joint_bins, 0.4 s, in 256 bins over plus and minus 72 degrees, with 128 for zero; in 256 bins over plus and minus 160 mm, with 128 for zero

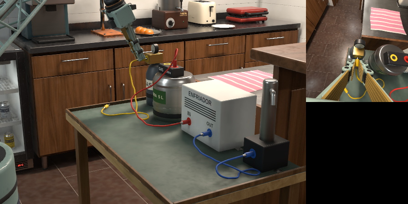R joints -50 63 47 -24 56 62, 857 799 244, 43 -2 -90, -2 -100 1, 14. Torso joints 160. Camera -12 -1033 651, 43 85 -30, 89 -46 -1

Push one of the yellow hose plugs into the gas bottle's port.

128 129 127 128 128 127 0 128
